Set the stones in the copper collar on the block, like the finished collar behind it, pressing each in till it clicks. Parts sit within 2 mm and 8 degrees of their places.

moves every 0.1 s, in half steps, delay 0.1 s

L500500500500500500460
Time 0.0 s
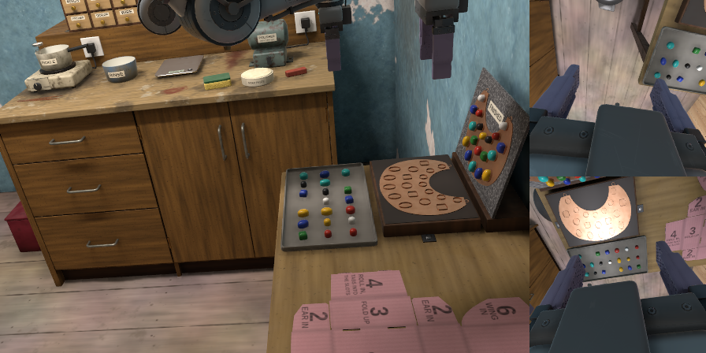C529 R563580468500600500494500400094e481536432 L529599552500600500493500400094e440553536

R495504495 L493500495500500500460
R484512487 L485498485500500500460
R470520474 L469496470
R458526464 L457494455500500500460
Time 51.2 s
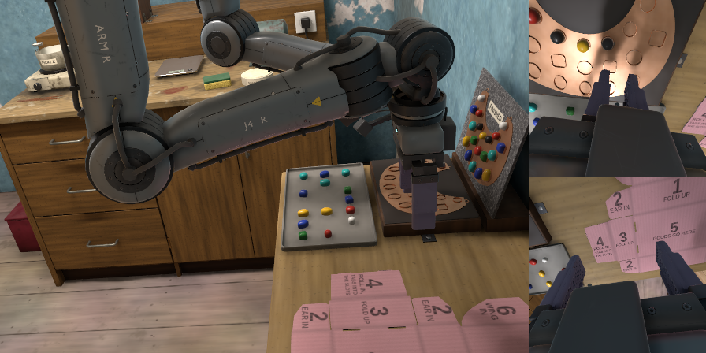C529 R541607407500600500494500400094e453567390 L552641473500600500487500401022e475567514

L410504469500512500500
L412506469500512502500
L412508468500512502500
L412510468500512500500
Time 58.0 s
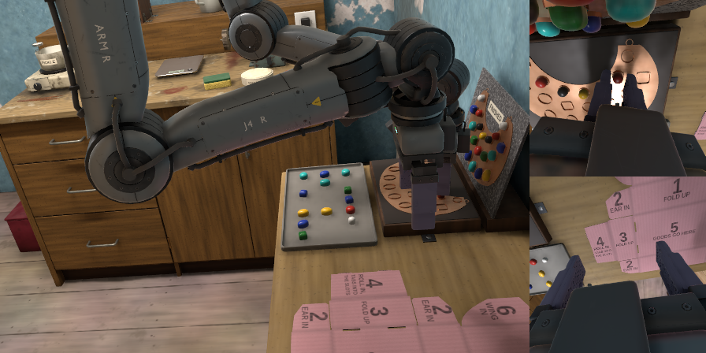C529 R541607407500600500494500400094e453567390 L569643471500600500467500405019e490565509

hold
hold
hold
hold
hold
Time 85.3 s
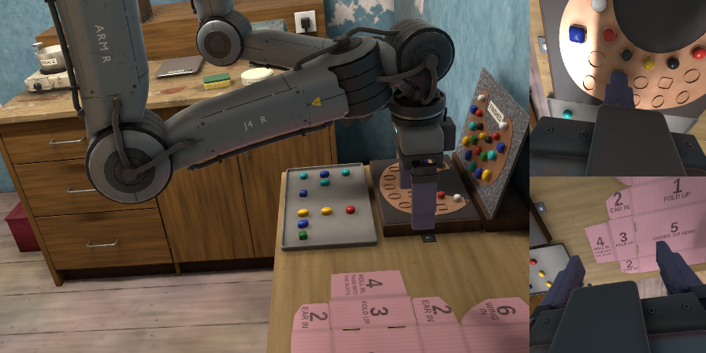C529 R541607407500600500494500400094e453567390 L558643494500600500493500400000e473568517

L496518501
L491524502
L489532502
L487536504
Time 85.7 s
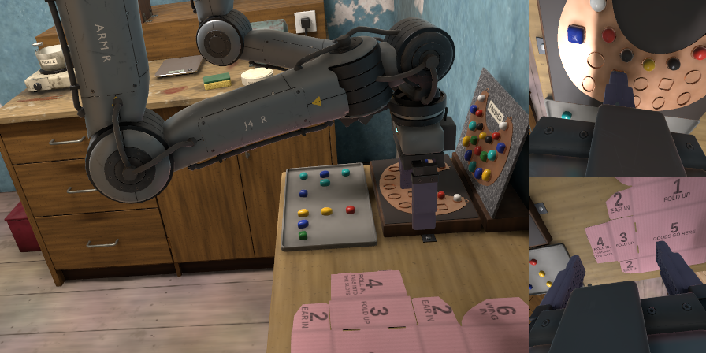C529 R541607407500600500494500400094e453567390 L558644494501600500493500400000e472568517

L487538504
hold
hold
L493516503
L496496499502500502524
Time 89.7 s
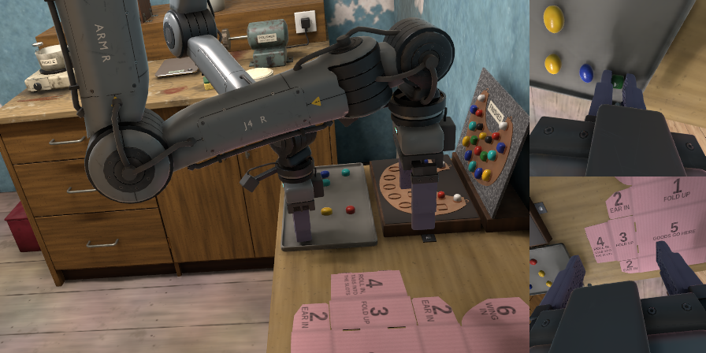C529 R541607407500600500494500400094e453567390 L500653459500600500506500400016e454565529

hold
L500498500
L500490500
L502478502
L515468507500502500500
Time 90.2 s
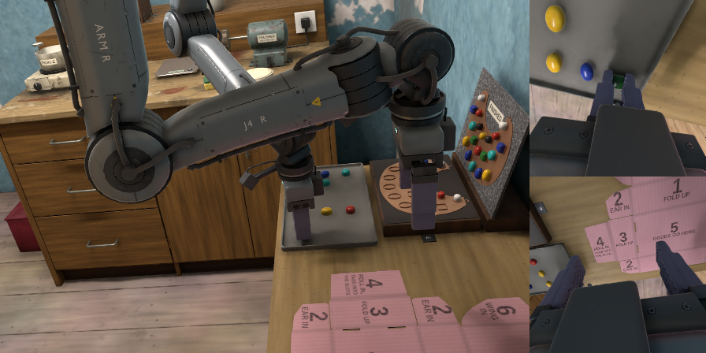C529 R541607407500600500494500400094e453567390 L500651459500600500506500400015e454565530

L533462510500504500500
L560464517500504500500
L579472523500504500500
L587480526500506500500
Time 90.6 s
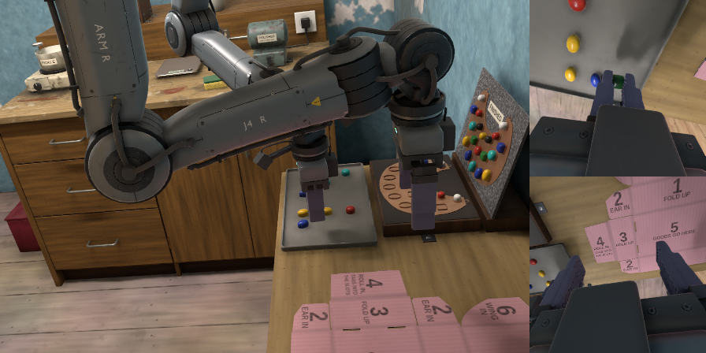C529 R541608407500600500494500400094e453567390 L510643463500600500504500400015e455565531

L589486527500506500500
L591490527500506500500
L591492527500506500500
L590496529500506500500
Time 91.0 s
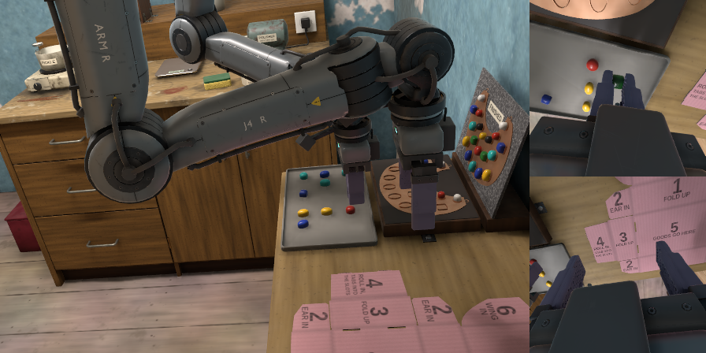C529 R541607407500600500494500400094e453567390 L532640469500600500499500400015e461567521

L588498529
L581500525502504498500
L569502521500506498500
L556504516500504500500
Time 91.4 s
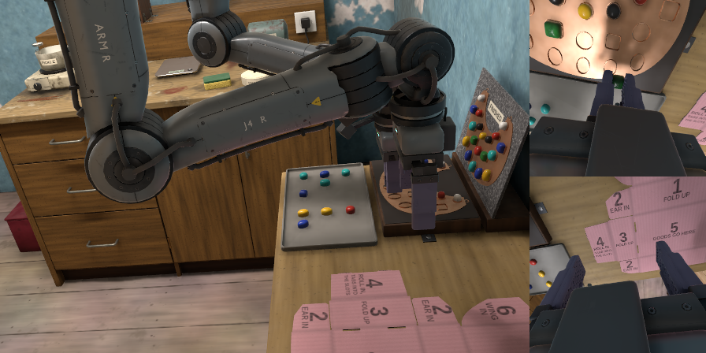C529 R541607407500600500494500400094e453567390 L550640475500600500495500400015e471568515

L541506512500502500500
L525506507
L511504504
L506502501
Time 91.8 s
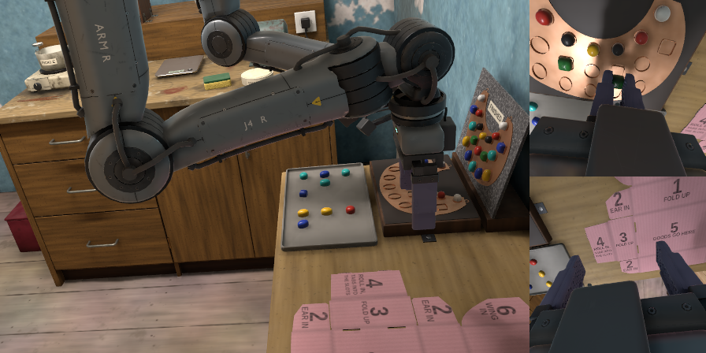C529 R541607407500600500494500400094e453567390 L556642476500600500494500400015e476567514

hold
hold
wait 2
L498508500
L498514500500502500500
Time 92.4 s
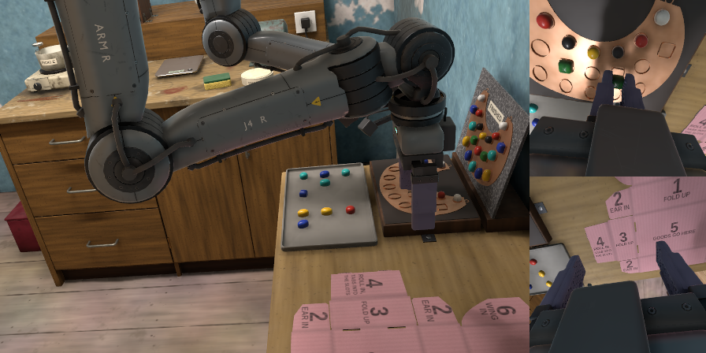C529 R541607407500600500494500400094e453567390 L557642476500600500494500400015e476567514

L500514500
L502512500500500500500
L500510500
L500508500500500500510
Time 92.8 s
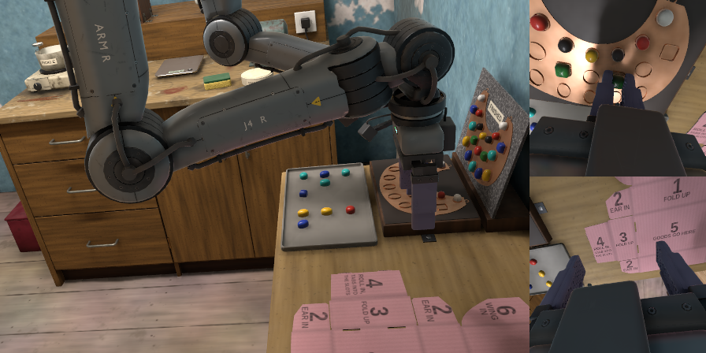C529 R541607407500600500494500400094e453567390 L557645476500600500493500400015e477567513

L500504500500500500505
hold
hold
hold
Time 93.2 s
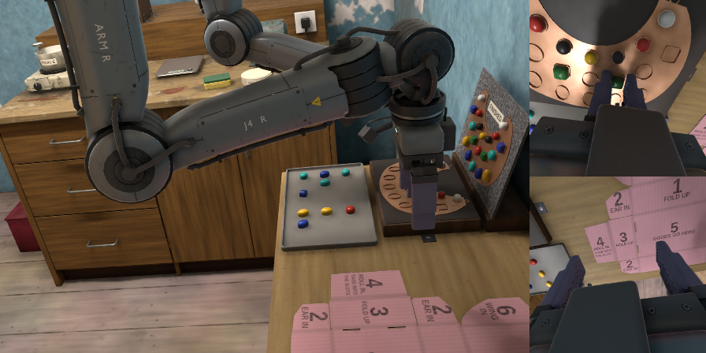C529 R541608407500600500494500400094e453567390 L557646476500600500493500400025e477567513

L500492500
L500484500
L500486500
L500490500
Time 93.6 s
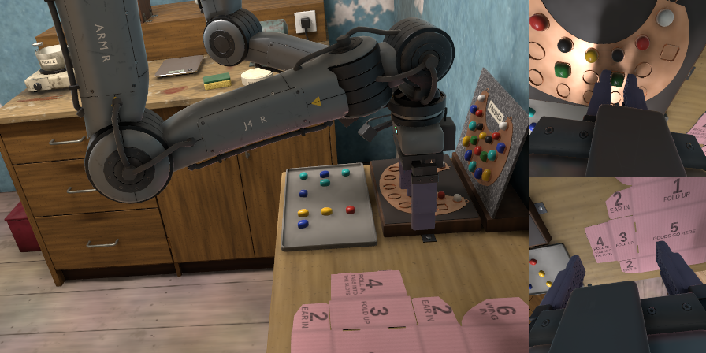C529 R541607407500600500494500400094e453567390 L557644476500600500493500400020e477567513

hold
hold
L500500500500500500480
hold
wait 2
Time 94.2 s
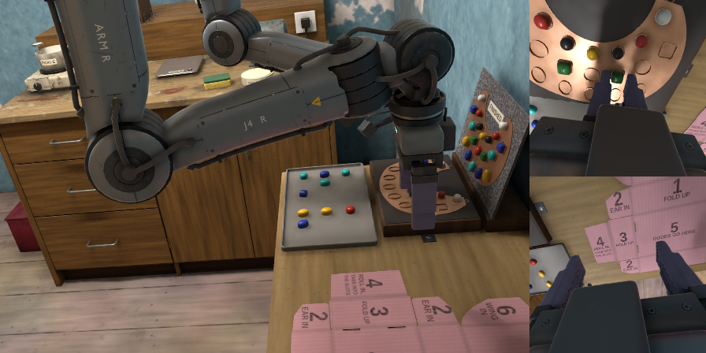C529 R541607407500600500494500400094e453567390 L557643476500600500493500400020e477567514

hold
hold
hold
L500506500
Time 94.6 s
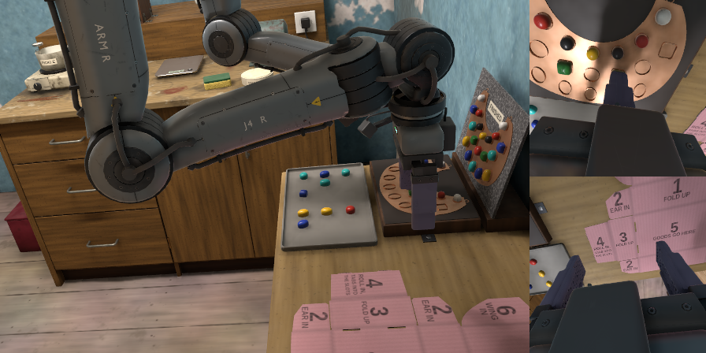C529 R541607407500600500494500400094e453567390 L557643476500600500493500400000e477567514

L498512502
L496516501
L491524502
L489532504
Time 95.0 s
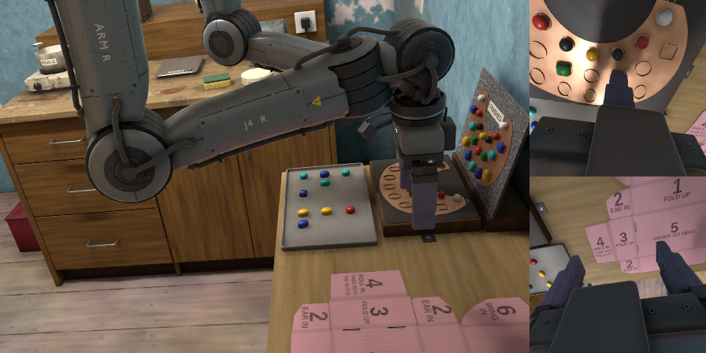C529 R541607407500600500494500400094e453567390 L557644476500600500493500400000e476567514

L489536506
L487538506
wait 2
L493516503
L496496501502500502524
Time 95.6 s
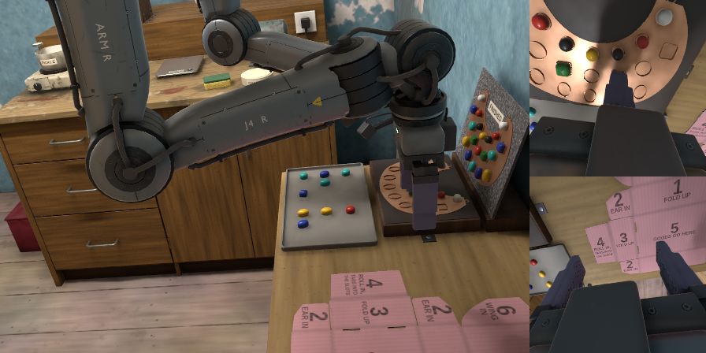C529 R541608407500600500494500400094e453567390 L557644476501600499493499400000e476567514

L485488505502504500500
L472484511500506500500
L451490521500508500500
L434494528500510500500
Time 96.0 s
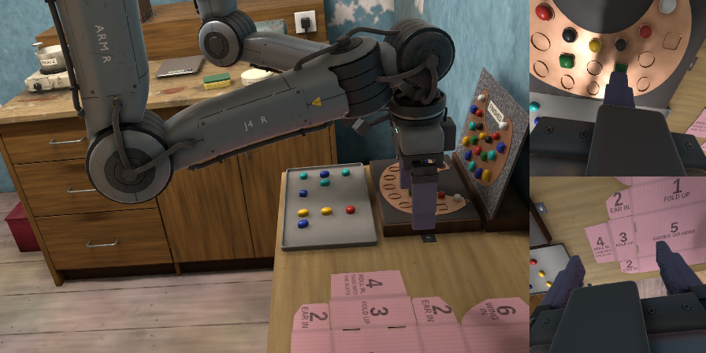C529 R541607407500600500494500400094e453567390 L553642478500600500491500400000e473568515

L418498534500510500500
L412500537500510500500
L408504536500512500500
L408506536500514500500
